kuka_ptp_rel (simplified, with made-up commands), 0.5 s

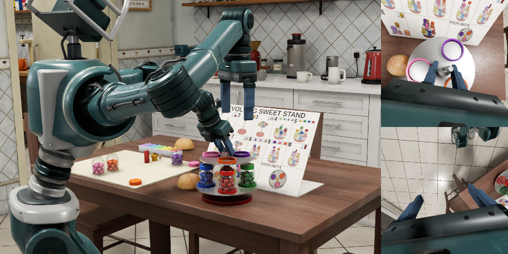R joints 130 76 -98 113 -67 115 -139, 339 -362 370, -1 0 -100, 0 100 0, 110. L joints 93 23 -103 103 57 -85 -75, 524 89 163, 51 19 -84, 36 -93 1, 32. Torso joints 364. Base. Camera -233 -1522 575, 36 92 -18, 93 -37 -2

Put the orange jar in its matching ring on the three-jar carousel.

L: PTP_REL {A1 -0.11, A2 -0.02, A3 -0.03, A4 -0.06, A5 -0.05, A6 0.04, A7 -0.02}
L: GRIP(45.5)
